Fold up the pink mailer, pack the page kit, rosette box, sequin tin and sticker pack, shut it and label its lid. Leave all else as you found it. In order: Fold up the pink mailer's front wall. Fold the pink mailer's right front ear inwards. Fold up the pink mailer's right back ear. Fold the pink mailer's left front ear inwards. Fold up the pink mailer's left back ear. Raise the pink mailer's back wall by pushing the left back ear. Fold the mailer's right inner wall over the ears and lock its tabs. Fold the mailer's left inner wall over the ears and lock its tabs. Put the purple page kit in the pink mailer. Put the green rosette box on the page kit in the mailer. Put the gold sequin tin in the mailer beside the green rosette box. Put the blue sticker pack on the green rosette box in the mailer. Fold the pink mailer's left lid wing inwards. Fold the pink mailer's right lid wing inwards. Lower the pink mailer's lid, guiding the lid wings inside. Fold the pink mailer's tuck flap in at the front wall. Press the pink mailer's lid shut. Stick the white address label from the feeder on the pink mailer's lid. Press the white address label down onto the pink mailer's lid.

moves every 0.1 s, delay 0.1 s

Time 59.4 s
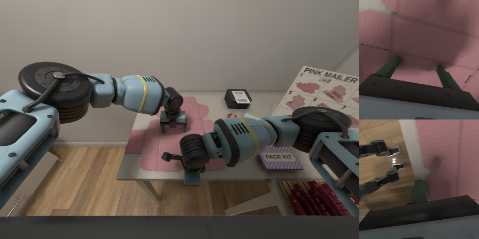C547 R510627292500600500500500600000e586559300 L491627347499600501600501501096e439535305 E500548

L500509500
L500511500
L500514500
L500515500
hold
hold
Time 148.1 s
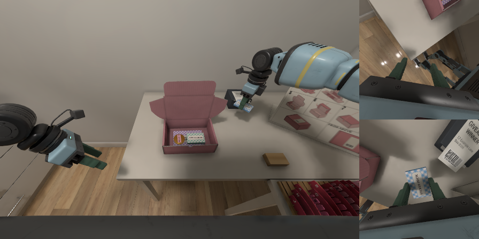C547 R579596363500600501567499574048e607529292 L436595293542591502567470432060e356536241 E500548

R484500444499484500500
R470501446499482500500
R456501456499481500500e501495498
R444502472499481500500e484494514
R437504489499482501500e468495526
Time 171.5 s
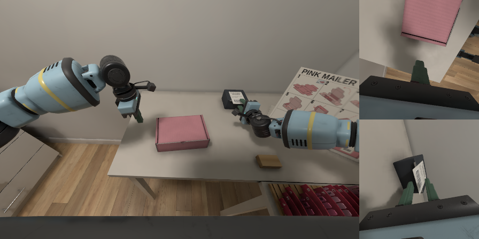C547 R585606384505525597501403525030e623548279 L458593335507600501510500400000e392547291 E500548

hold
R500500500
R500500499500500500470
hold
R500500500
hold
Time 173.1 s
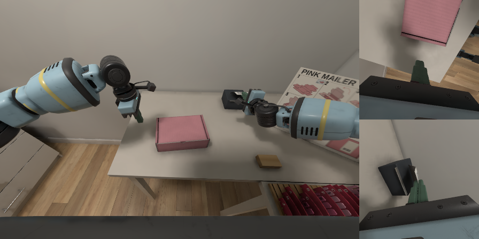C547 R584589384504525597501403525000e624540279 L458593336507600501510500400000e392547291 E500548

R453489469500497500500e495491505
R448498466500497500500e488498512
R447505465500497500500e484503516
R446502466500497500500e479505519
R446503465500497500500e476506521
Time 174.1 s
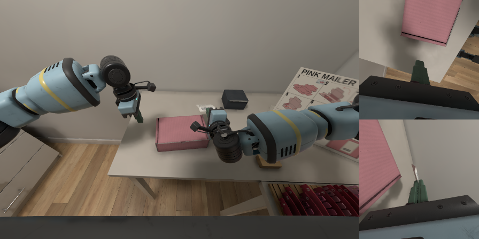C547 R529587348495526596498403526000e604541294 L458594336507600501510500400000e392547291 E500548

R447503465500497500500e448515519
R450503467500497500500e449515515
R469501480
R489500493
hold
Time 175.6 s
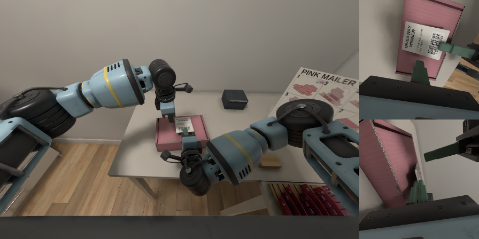C547 R506602332490526596497403526000e578555303 L493599340506600501510500400000e419548303 E500548

L529525502
L512522502500500499500
R499500500500501500500 L503517501
hold
L499506500
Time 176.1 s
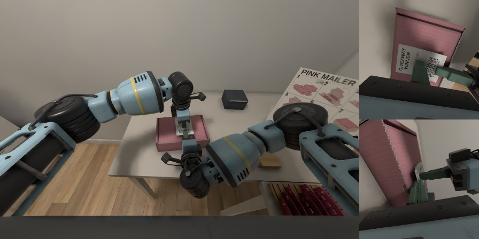C547 R506605331491527596497404527000e577558302 L504608341507600501510500400000e433553304 E500548

hold
hold
R500497500501500500510
R500496498
R502494486
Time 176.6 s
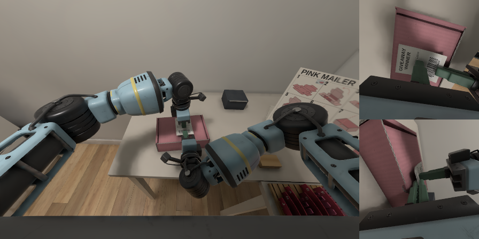C547 R506604331491527596497404527009e577558302 L504609341507600501510500400000e433554304 E500548

R506492475499499500510 L500502501
R522484477487500499500e526483498 L499494501
R539477488475500497540e553464492 L499486501500500500540
R550474495472500497540e570456481 L500486499500500500540
R554476499474500498536e573458469 L501493496500500500540
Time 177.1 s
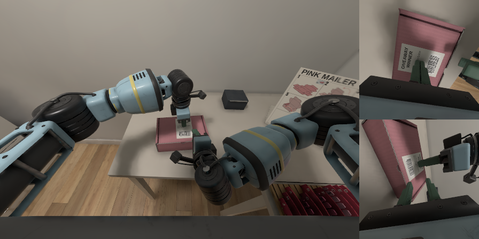C547 R518596322492548587495412548041e588550301 L504605341507600501510500400008e432552304 E500548

R556478505478500498500e571462459 L501497497500500500540
R556482509480500498500 L500501499500500500540
R557482512481500499500 L500506500500500500534
R555482512483500499500 L500511500
R534488507489500500500 L500513500
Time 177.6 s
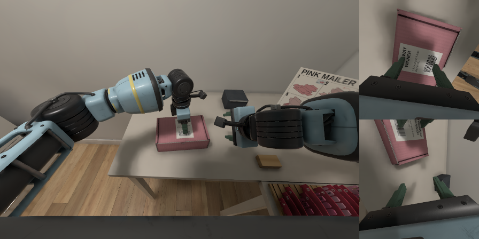C547 R548585326494578562493437578070e624533279 L504606340507600501510500400077e432552304 E500548

L500511500
L499507501
hold
hold
R501501501
L498501500499500500503
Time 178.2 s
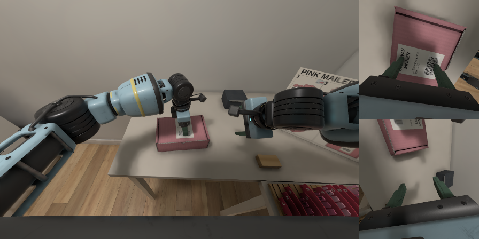C547 R553583327494582557493443582070e630531272 L504609340507600502510501400077e432554304 E500548

L496482499
L490463498e489479502
L473460492499495497500e467480498
L453471486498490495500e445491491
L441480483498489493500e433499483
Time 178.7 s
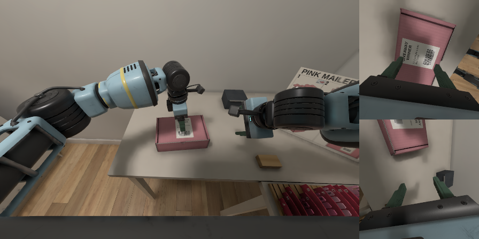C547 R553583327494582557493443582070e630531271 L499597338508600501512500401080e425548304 E500548

L440484482498489493500e434501477
L441485482498489494500e437500471
L441485482498489494500e441499466
L440484482498488494500e442497460
L444486483498489494500
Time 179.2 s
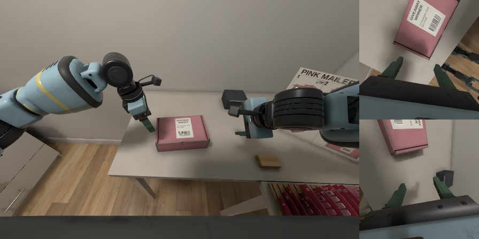C547 R554583328494582557493443582070e630531271 L467588329520598502533495406080e391548290 E500548

L464491490
L487497496499498499500
L500500500
hold
hold
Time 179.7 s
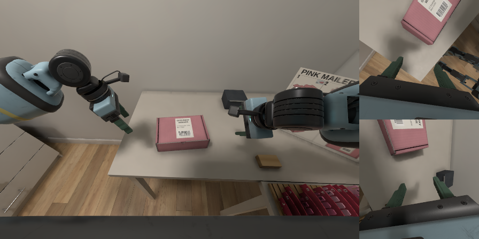C547 R554583327494582557493443582070e630531271 L452583324526597503542491410080e377547279 E500548

hold
hold
R500500500
hold
hold
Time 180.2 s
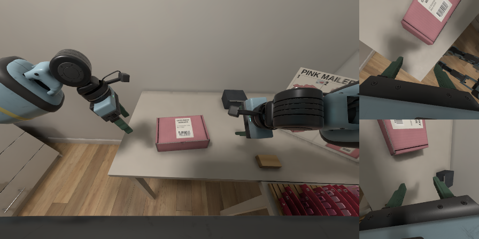C547 R554583327494582557493443582070e630531272 L452583324526597502542491410080e377547279 E500548

hold
hold
hold
hold
hold
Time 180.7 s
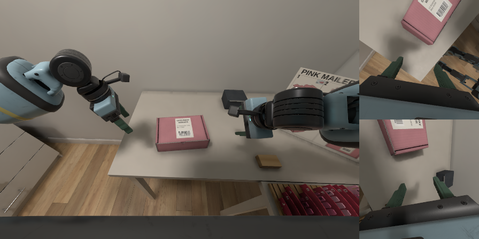C547 R553583327494582557493443582070e630531272 L452583324526597502542491410080e377547279 E500548

done
